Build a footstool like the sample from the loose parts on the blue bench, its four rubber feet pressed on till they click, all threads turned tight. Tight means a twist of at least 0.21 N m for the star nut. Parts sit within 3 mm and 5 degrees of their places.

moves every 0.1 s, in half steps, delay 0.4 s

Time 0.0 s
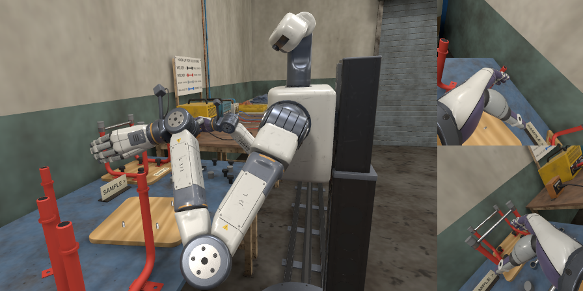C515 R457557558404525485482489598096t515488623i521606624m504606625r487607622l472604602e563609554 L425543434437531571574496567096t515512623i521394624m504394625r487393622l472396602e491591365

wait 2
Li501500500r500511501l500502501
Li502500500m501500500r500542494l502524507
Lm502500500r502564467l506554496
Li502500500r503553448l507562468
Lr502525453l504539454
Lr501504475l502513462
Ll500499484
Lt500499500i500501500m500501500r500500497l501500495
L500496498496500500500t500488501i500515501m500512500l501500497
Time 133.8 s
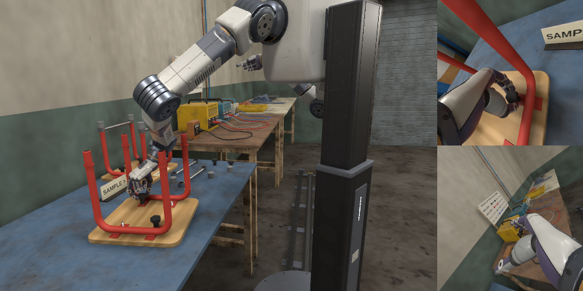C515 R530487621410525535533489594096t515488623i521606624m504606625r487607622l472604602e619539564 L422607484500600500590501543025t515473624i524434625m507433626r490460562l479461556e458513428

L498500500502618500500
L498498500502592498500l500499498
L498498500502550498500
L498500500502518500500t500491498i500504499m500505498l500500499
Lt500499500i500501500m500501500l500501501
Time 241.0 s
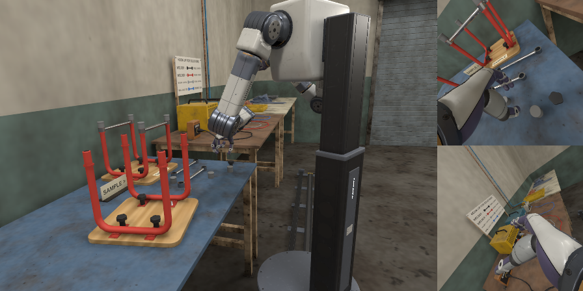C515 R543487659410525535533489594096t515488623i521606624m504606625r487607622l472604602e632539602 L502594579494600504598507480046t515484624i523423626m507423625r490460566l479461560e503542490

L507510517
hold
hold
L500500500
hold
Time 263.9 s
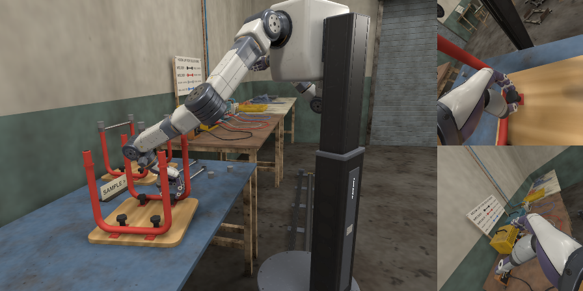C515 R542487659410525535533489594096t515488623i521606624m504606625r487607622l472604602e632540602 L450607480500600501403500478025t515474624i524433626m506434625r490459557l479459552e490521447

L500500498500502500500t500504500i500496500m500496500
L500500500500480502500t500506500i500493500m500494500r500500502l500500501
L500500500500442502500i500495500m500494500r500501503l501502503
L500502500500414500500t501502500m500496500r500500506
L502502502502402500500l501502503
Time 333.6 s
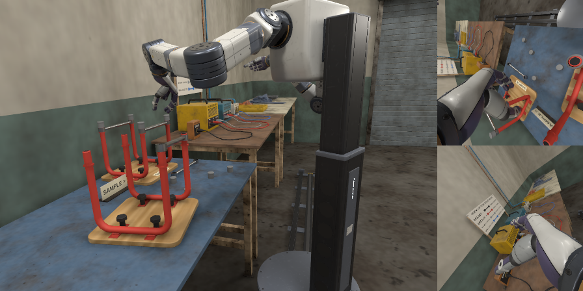C515 R543487659410525535533489594096t515488623i521606624m504606625r487607622l472604602e632540602 L443529511453588511440478423045t515484624i523423626m506423625r490460566l479461559e492494424

B474542469
B468548464
B464552461
B463552459
B463548461
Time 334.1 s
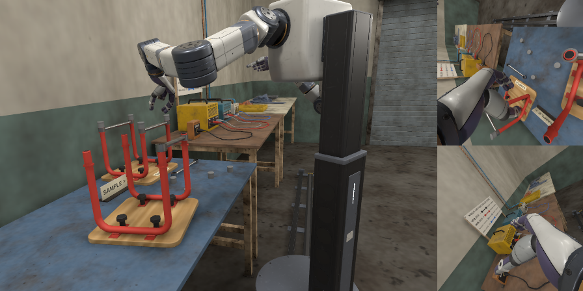C515 R547487651412525540538489592096t515488623i521606624m504606625r487607622l472604602e633540592 L439529509454588513436477427045t515484624i523423626m506423625r490460566l479461559e485494419

B464543464
B469536469
B475528475
B483517484
B492508493
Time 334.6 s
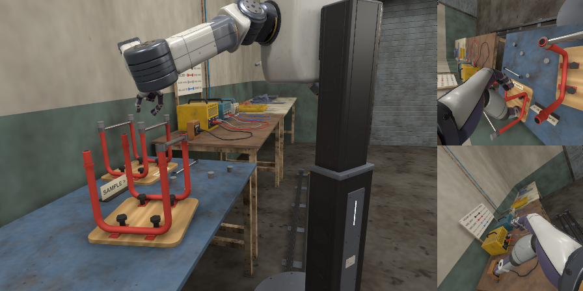C515 R558487623418525552551489585096t515488623i521606624m504606625r487607622l472604602e634540553 L431529498456588520426478436045t515484624i523423626m506423625r490460566l479461559e464494404

hold
hold
hold
hold
hold
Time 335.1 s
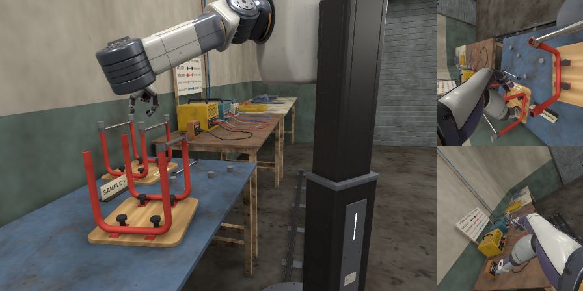C515 R563487610422525557557489582096t515488623i521606624m504606625r487607622l472604602e635540532 L428529493458588523422478441045t515484624i523423626m506423625r490460566l479461559e453494396

L500500496498504500500t500499500i500501500m500501500 B500500500
L501506494494510499500
L504528478490516501500
L508552459488524503500
L511576441488526503500
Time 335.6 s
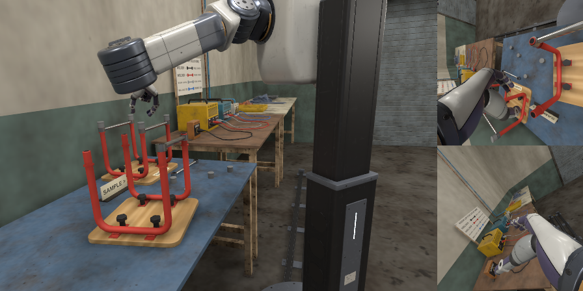C515 R563487610422525557556489582096t515488623i521606624m504606625r487607622l472604602e635540533 L428529494458588523422478442045t515484624i523423626m506423625r490460566l479461559e453494397

L514588435490526505500
L517596439488526505500
L519596447486528505500e518496481
L520600454482530502500
L520598456480530500500
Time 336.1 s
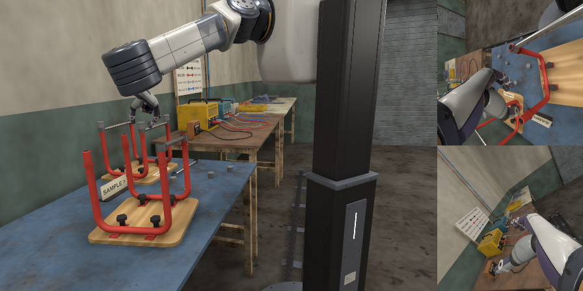C515 R563487611422525557556489582096t515488623i521606624m504606625r487607622l472604602e635540533 L430541485460589522414472458044t515483624i523424626m506424625r490460566l479461559e456496394

L520590454478530496500
L518582451477530492500
L519572447477530488500
L519564445479530484500
L519560439481530482500
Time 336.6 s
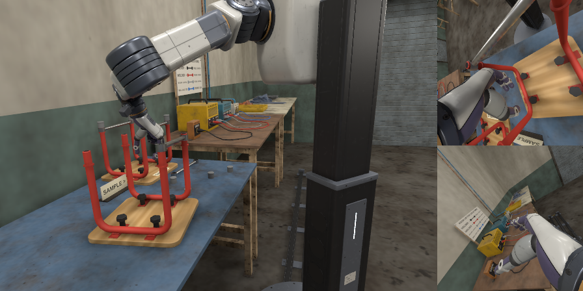C515 R563487611422525557556489582096t515488623i521606624m504606625r487607622l472604602e635540533 L435565472463591519407465486044t515483624i523424626m506424625r490460566l479461559e460496390

L517556437482530480500
L516552435484530479500
L513548439486528479500
L513544443488526479500
L512540449488526481500
